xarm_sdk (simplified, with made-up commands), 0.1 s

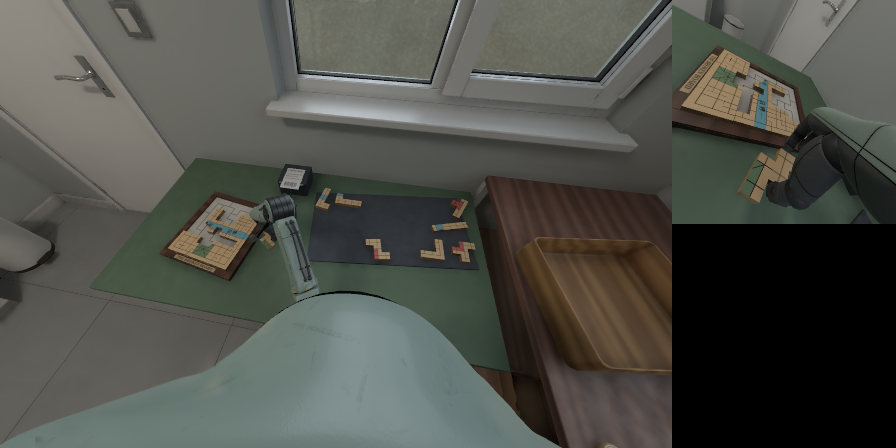R 524 320 73, 0 -1 -100, 60 80 -1, 33, tips 20 21 149, 20 90 150, 8 54 76, -13 52 67. Base. Camera 102 9 781, 57 7 -82, 13 -99 0
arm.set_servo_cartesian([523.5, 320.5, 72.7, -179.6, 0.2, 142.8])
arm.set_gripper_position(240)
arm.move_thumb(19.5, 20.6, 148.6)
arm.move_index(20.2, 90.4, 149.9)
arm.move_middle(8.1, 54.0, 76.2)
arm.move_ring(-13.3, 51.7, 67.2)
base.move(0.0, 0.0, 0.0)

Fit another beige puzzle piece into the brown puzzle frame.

arm.set_servo_cartesian([520.9, 379.9, 72.6, -180.0, -0.1, 148.3])
arm.set_gripper_position(127)
arm.move_thumb(21.5, 43.2, 144.6)
arm.move_index(22.7, 68.7, 145.8)
arm.move_middle(8.1, 53.2, 76.7)
arm.move_ring(-13.3, 51.8, 67.1)
